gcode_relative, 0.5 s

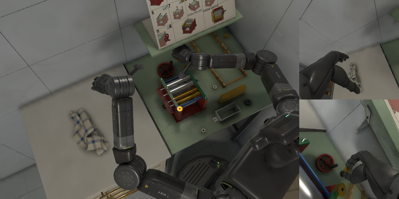R 578 -278 141, 19 -27 -94, 98 -3 21, 18, tips 15 30 124, 23 64 125, 6 63 125, -10 42 57, -22 41 52. L 596 152 387, 0 0 -100, -100 0 0, 96, tips 15 12 123, 21 -106 124, 4 -106 125, -13 -107 122, -28 -104 102. Base. Camera 148 379 1329, 30 -29 -91, -75 -67 -3

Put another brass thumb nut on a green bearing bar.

T1 G91 G1 X-10.0 Y125.1 Z21.5 A-7.6 B-2.6 C7.4 S1.9
T1 M100 (thumb) 1.9 13.4 -4.2
T1 M100 (index) -0.4 -7.1 -2.4
T1 M100 (middle) 0.0 -6.1 -2.5
T1 M100 (ring) 0.0 0.9 -1.7
T1 M100 (little) -0.5 -0.6 0.1
T2 G91 G1 X0.1 Y1.4 Z-0.2
